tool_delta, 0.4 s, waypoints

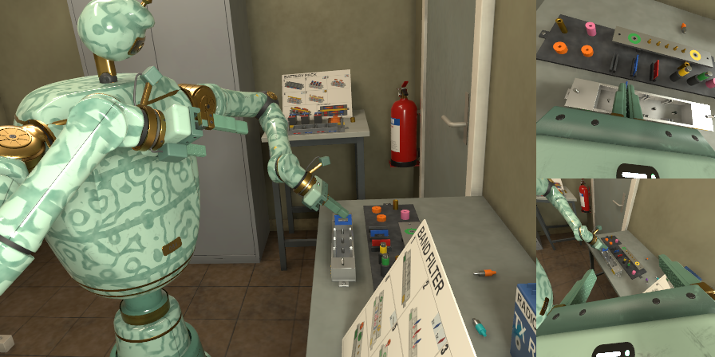R -105 192 757, 70 36 62, 71 -42 -56, 110. L 158 535 1150, 74 67 -11, -14 0 -99, 2. Camera 1469, -3 34 94, 100 10 0

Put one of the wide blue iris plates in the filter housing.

R500500500 L496501501500500500498
